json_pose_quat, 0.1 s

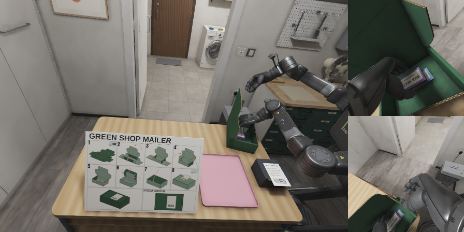R 571 -179 1112, 41 52 -75, 44 -83 -33, 22, tips 15 29 125, 21 65 125, 4 65 125, -13 66 122, -28 68 110. L 560 -24 925, 0 -3 -100, -100 -3 0, 60, tips 15 -9 124, 21 -84 126, 4 -84 125, -13 -85 122, -28 -87 109. Base. Camera 804 836 1564, 15 -78 -61, -96 -27 10
{"right": {"position": [0.571, -0.179, 1.112], "rotation": [0.230, -0.920, -0.172, -0.267], "gripper": 0.022, "thumb": [0.015, 0.029, 0.125], "index": [0.021, 0.065, 0.125], "middle": [0.004, 0.065, 0.125], "ring": [-0.013, 0.066, 0.122], "little": [-0.028, 0.068, 0.110]}, "left": {"position": [0.560, -0.024, 0.925], "rotation": [0.013, 0.718, -0.695, 0.011], "gripper": 0.060, "thumb": [0.015, -0.009, 0.124], "index": [0.021, -0.084, 0.126], "middle": [0.004, -0.084, 0.125], "ring": [-0.013, -0.085, 0.122], "little": [-0.028, -0.087, 0.109]}, "base": [0.000, 0.000, 0.000]}

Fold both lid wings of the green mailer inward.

{"right": {"gripper": 0.021}, "left": {"position": [0.549, -0.013, 0.973], "rotation": [0.015, 0.721, -0.692, 0.016], "gripper": 0.054, "thumb": [0.015, -0.015, 0.124], "index": [0.021, -0.079, 0.125], "middle": [0.004, -0.079, 0.125], "ring": [-0.013, -0.079, 0.122], "little": [-0.028, -0.082, 0.109]}}
